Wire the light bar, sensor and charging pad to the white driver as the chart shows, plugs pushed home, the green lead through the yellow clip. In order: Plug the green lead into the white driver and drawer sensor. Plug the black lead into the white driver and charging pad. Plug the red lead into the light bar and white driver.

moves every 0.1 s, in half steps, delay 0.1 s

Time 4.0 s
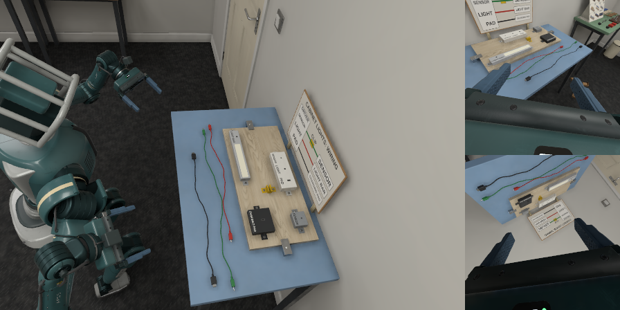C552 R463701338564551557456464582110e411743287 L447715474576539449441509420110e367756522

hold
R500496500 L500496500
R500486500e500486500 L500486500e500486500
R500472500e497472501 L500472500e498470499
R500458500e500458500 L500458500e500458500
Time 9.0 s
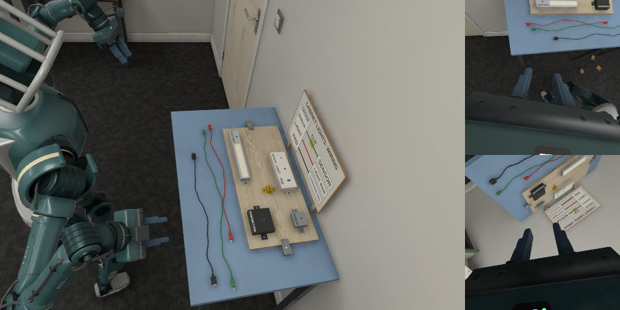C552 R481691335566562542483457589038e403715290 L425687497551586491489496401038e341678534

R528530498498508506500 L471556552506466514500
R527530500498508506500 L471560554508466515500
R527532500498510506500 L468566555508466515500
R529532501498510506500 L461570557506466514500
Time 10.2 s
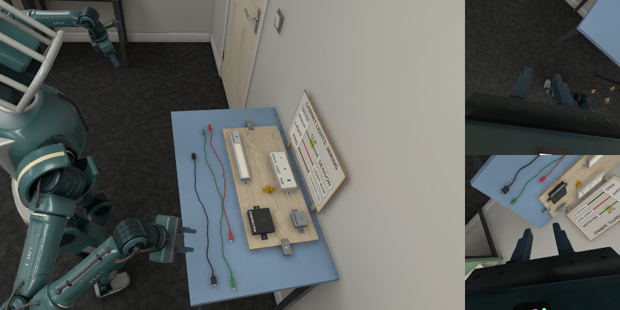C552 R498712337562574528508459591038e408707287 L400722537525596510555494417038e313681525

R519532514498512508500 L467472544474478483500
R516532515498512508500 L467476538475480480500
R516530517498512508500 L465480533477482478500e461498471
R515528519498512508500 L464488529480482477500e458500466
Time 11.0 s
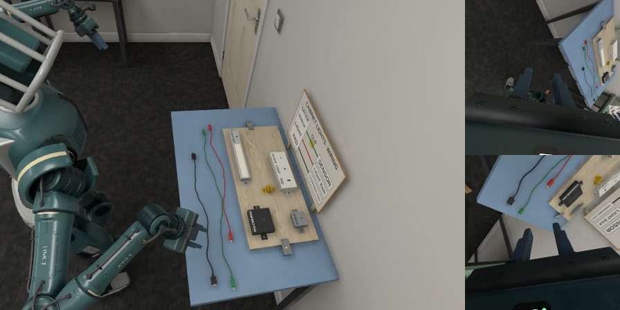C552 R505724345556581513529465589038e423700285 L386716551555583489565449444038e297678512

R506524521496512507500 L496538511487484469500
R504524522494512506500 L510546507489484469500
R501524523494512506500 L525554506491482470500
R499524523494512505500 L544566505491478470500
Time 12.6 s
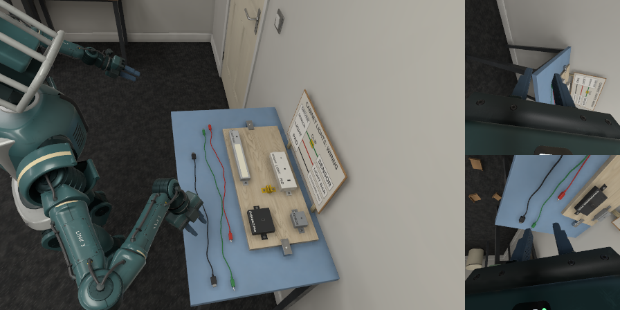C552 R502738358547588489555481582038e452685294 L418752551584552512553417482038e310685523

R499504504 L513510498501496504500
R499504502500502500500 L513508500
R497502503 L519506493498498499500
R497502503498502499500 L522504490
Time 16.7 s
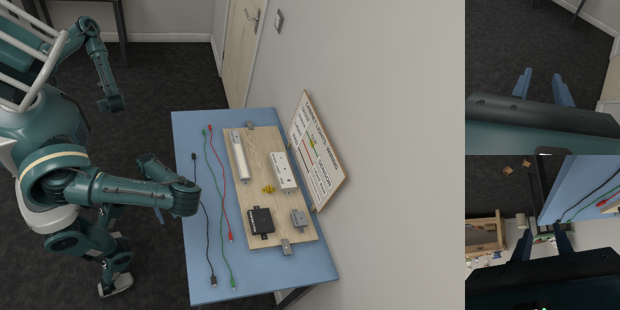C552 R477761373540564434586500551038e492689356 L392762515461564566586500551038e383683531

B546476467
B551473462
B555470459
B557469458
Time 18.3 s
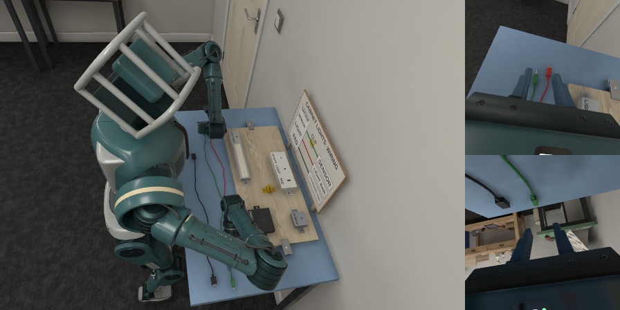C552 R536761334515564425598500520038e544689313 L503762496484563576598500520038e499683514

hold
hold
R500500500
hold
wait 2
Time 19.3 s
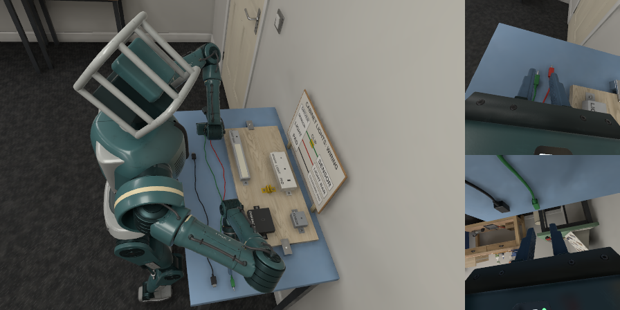C552 R536766331515564425598500520027e543691312 L502767498485563576598500520027e499685515

R499560477 L492562512
R499546491501498498500 L496546505
R499532497 L500532500
R500522500 L500522500500498500500
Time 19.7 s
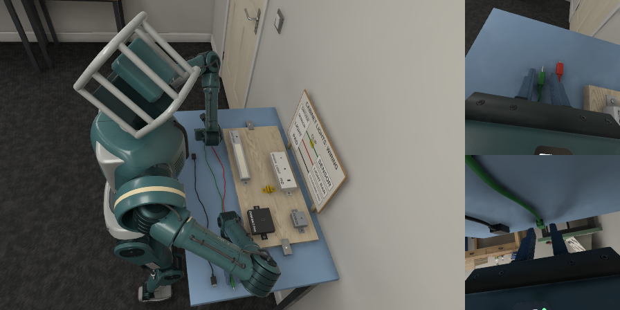C552 R536778326516564424598500521027e542697311 L501779500485563576598500520027e499693513

R500510500 L500510500
R499506502 L500504500498500499500
hold
hold
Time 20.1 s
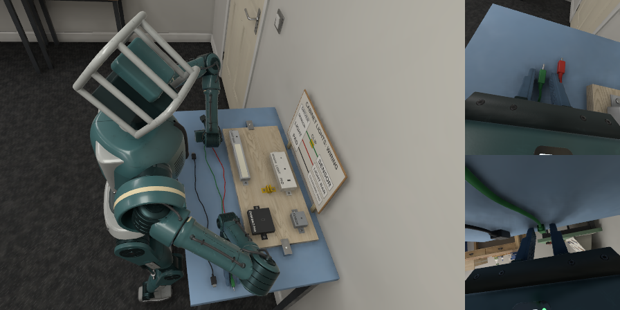C552 R536780326516563424598499521026e542699312 L501781500484563576598500521027e500695512

R500506500502500501473 L500504500498500499473
hold
hold
R502506501
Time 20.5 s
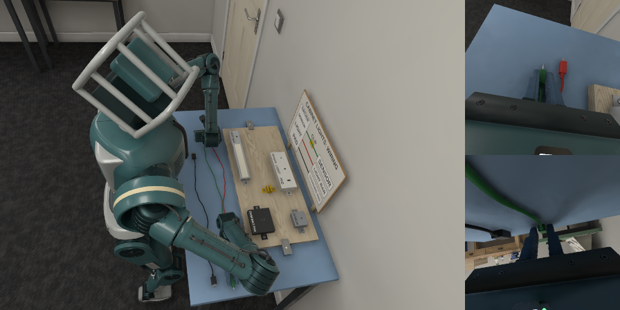C552 R536780326516563424598500521013e542699312 L500781500484563576598500521012e500695512

hold
hold
R502498501 L506496500
R503482503 L509480499
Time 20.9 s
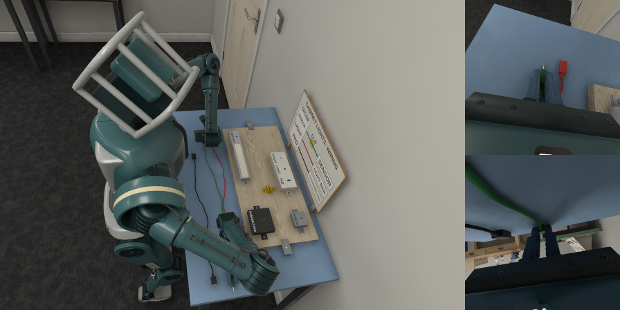C552 R536780326516563424598500521011e542699312 L500781500484564576598500521011e500695513

R502460507508500502500 L508458496494500498500
R501444511518502503500e492448464 L509442490485498495500e475446528
R504438514526504504500 L512436487475498492500
R509436518530504503500 L519436487469498492500e430452550
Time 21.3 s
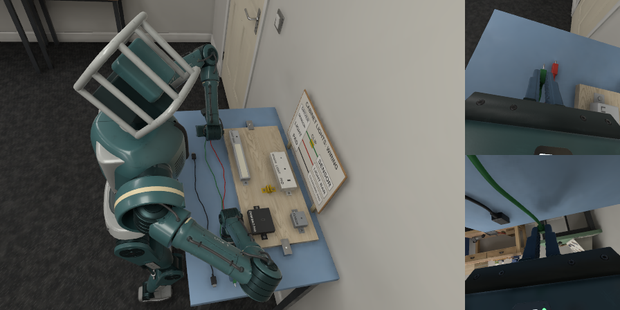C552 R536771328515570431598499520011e541693307 L502771498485570570598499521011e497688516

R514438521534504504500e480468462 L523438486468498490500e416468549
R518440522534504504500 L527440487468498490500
R523442520537504503500 L533440487466498489500
R529442522537504503500 L535440488466496489500
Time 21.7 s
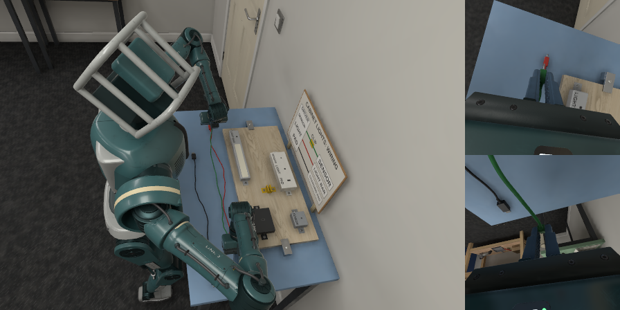C552 R539759332511584447598498517011e533681294 L507759496489584553597498523011e480679526

R533444523536504505500 L537442488466496489500
R534444525536504505500 L540442487465498491500
R535446528534504504500 L543444484465498491500
R537448530535504502500 L546446481466498489500
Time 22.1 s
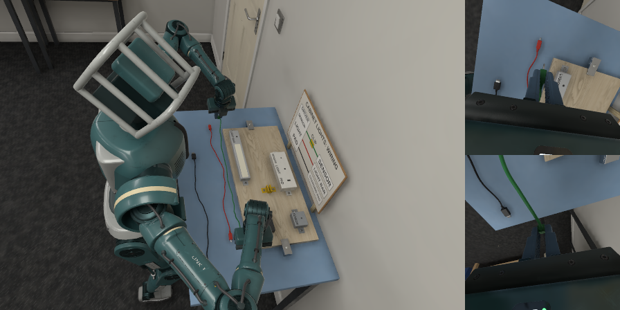C552 R546745338507597475599496513011e522676283 L516745492496597525596497526011e467675530

R539454537537504503500e481486488 L549452477466498489500
R543458545537504503500 L555458471466496489500
R543468549534504504500 L561468466466496489500
R544478555536504505500 L562478461466498489500
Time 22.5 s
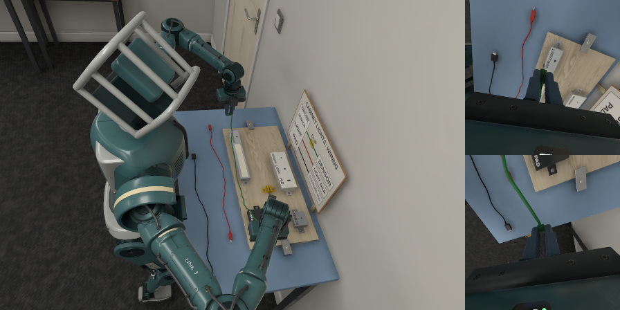C552 R554735347504600501599496509011e518673280 L527735487503600500595497530011e464674530

R540486559537504503500 L561486458466498489500
R537492556537504503500 L557492459466498489500e520500496
R533496550537504503500 L549496463466498489500e513504498
R528498546537504503500 L542498467466496489500e504506499
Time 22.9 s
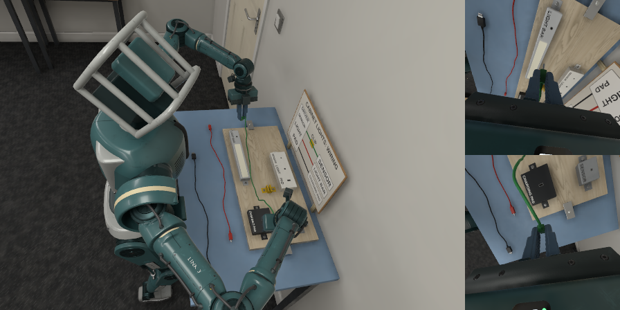C552 R563732359501596528600497506011e521674282 L540732478511596474595498532011e468673529

R523498541537504503500 L536498471466496489500e502516501
R518496535536504505500 L532496477466498489500e495516503
R516496528532504504500 L525496480466498489500
R512498521530504503500 L519494485469496491500
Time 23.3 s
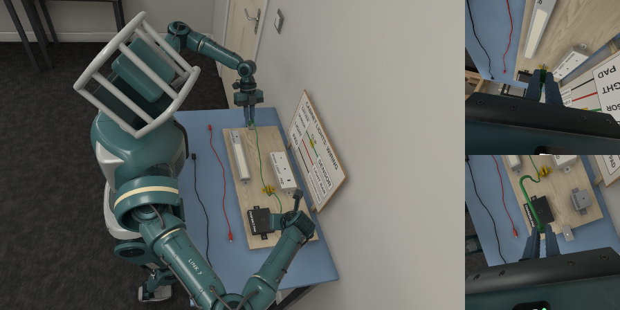C552 R568731367499585553600499503011e521678282 L548732472518585451594499534011e469676529

R507496513523504501500 L511496491479498493500
R503498505
L501500498
hold
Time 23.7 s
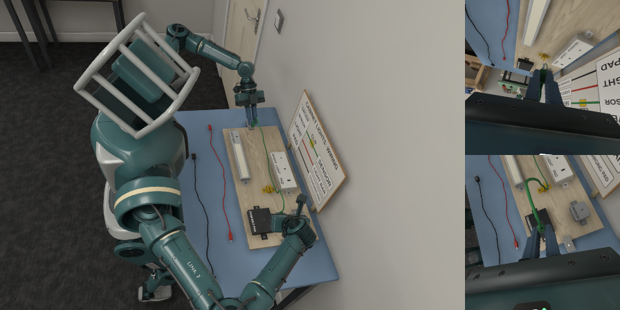C552 R569731370500578563600500501011e520681280 L550731470522578441594500535011e468679530

L500500500
hold
hold
hold
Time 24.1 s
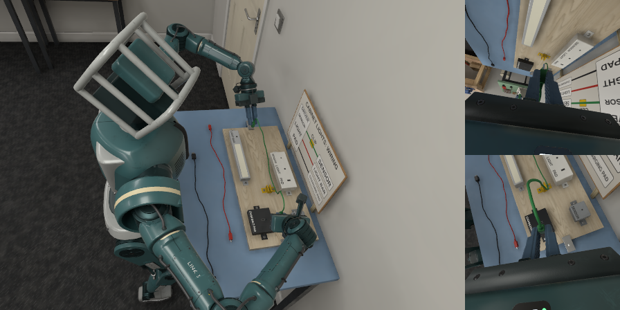C552 R569731370500578563600500501011e520681280 L550731470522578441594500535011e468678530

hold
hold
hold
R500516500e503498503 L500516500
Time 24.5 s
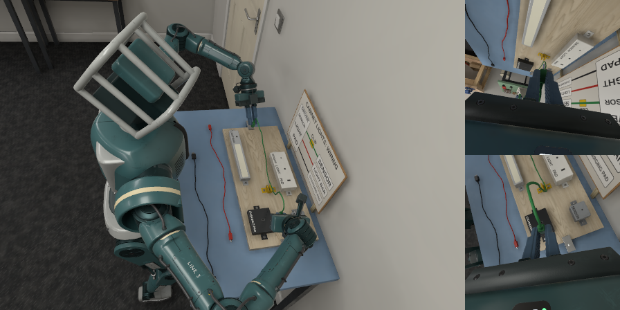C552 R569731370500578563600500501011e520681280 L550731470522578441594500535011e468678530

R500532500e505502504 L500530500
R500536500 L502536501
R500534500 L502534501
R500536500 L503536499
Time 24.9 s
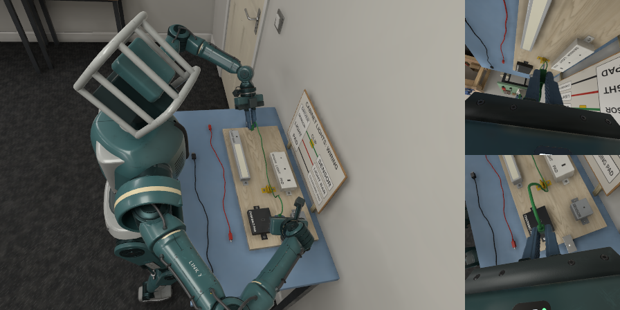C552 R569736370500578563600500501011e520682281 L550737470522578441594500535011e469679530

R504538501 L504538499
R516538503 L516538503
R530536505 L529536507
R543530509 L543530509
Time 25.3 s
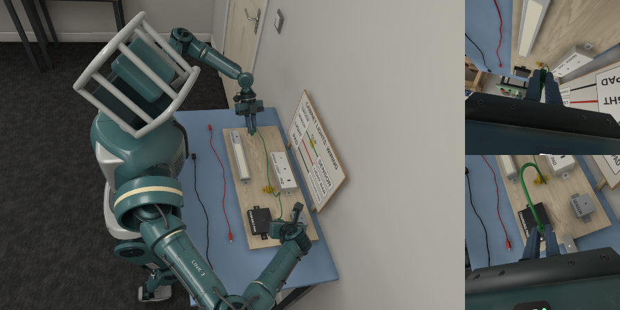C552 R572744370499578563600500501011e522684282 L552745470522578441594500535011e471682529

R551524512 L554522508500498500500
R547514517500506500500e530502530 L551514499500494500500
R541510523500512500500 L545510489500490500500
R548510534501518498500 L555510479501486498500
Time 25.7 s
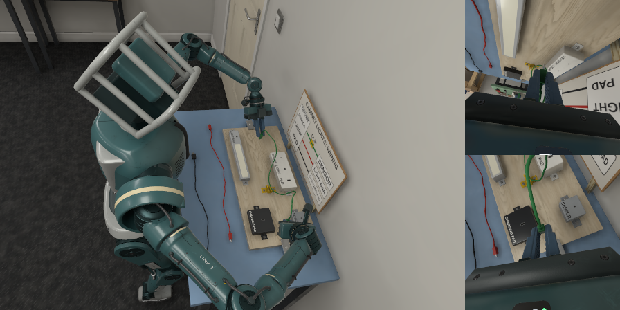C552 R582749373501578563600500498011e529687289 L563749471523578442593501538011e480685526

R557514541500520500500 L567514473500484500500e555502471
R562518544500520500500 L574518471500484500500e561502465
R562522544501522498500 L574520471500484500500e556508463
R556530542501522498500 L567528473501484498500e552516462
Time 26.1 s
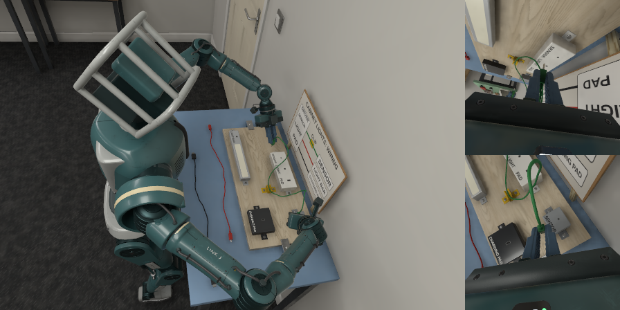C552 R594752382510578562599501484011e536688298 L577753465530578445588500548011e492686520

R549536536500520500500 L560536477501484498500e545522462
R533540523498518499500 L540540485500486500500e530520472
R516536509499516497500 L518536495498488499500e515516486
R504520501501510498500 L506522500
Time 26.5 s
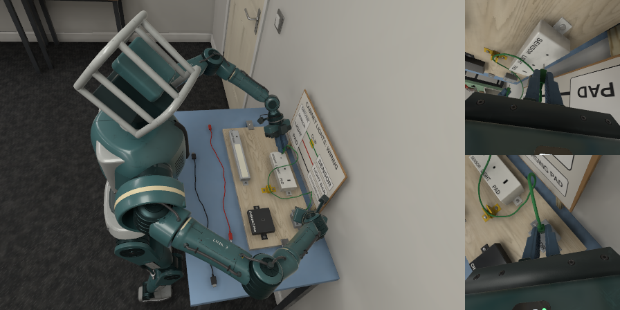C552 R603760389519578560595500470011e541691308 L588760461535578448582501557011e501690512

L500506500
hold
hold
R490478497500496500500 L490478499502502501500
R481454494500490500500 L478452497502506501500
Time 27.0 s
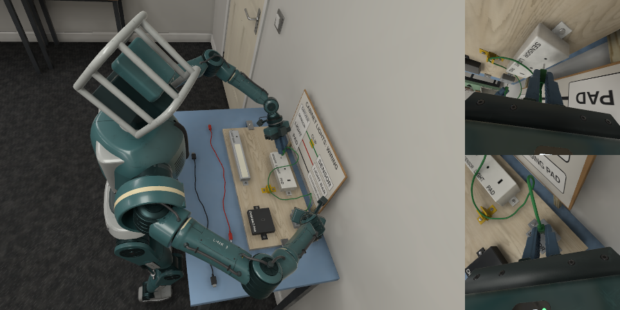C552 R603762389521577560595500467011e541692308 L588762461537577448581500558011e502691511

R464430487500488500500 L460430502500510500500
R448424478499486502500 L441424507500510500500
R437428466499486502500e466460441 L428428515500510500500e438458546
R429438459499486502500e456464438 L418438521500512500500e428464543
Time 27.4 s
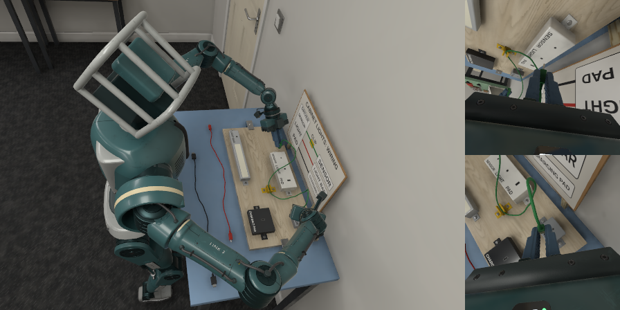C552 R598751387517577561596500474011e538686301 L582751461535578447584500554011e495684518

R430450457500486500500e453476442 L420450521500512500500e430474537
R435456459500484500500e453486448 L426458521499512502500
R444464464499484502500e459490458 L433464519499512502500
R451470468499484502500e464496466 L442470518499512502500
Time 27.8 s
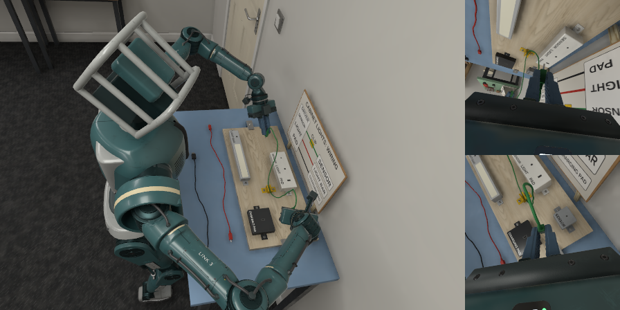C552 R581737377510578562599499485011e528680288 L564737466530578445588499547011e480677526

R458474474499486502500e470496474 L451476516500512500500
R467480479500486500500e477496480 L460480513500512500500
R476486484500488500500 L470484508500510500500
R480488490499488502500 L480488504500508500500
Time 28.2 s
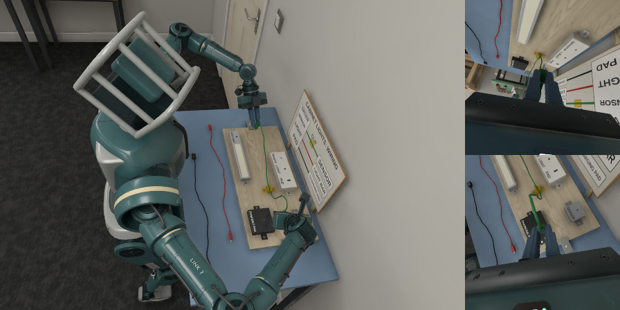C552 R572731371503578562600499496011e521679282 L553732469525578442592499539011e470677529

L491496503
R499498497 L497500501499502502500
L500500500
L500500500
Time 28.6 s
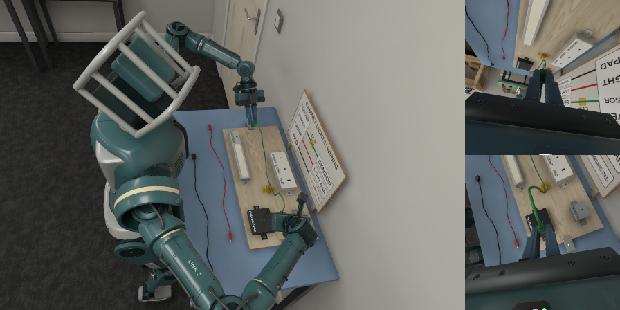C552 R569730370499578562600500501011e520679281 L550730470523578441593499536011e468677530

hold
hold
hold
R497500501500502500500 L506500502500502500500
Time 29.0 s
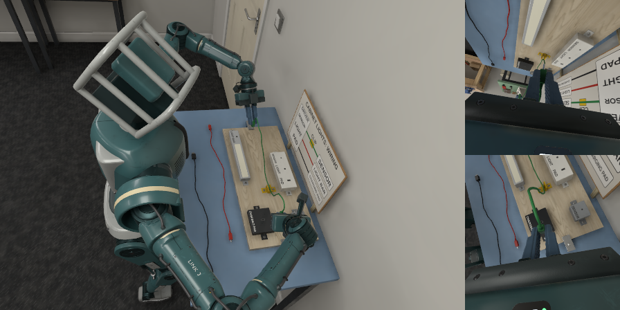C552 R569730370499578562600500501011e520679281 L550730470522578441593500536011e468677530

R495500503500504500500 L511500504500504500500
R495498503503506499500 L515500505500506500500
R495498503503506499500 L517498505500506500500
R494500500500506500500 L517498505501506498500
